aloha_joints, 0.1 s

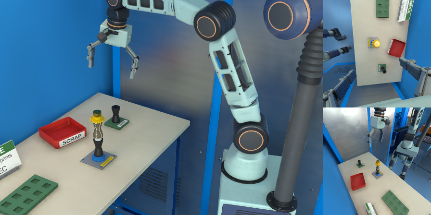R joints -2 18 -31 80 9 75 65, 521 -200 1198, 14 -8 -99, 99 -6 14, 138. Torso joints 370. Base. Camera 133 1187 1865, 13 -86 -49, -99 -17 4
[-0.040, 0.320, -0.548, 1.401, 0.159, 1.305, 1.131, 1.00, 0.370, 0.000, 0.000, 0.000]

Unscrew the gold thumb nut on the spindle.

[-0.014, 0.405, -0.478, 1.347, 0.175, 1.339, 1.121, 1.00, 0.370, 0.000, 0.000, 0.000]
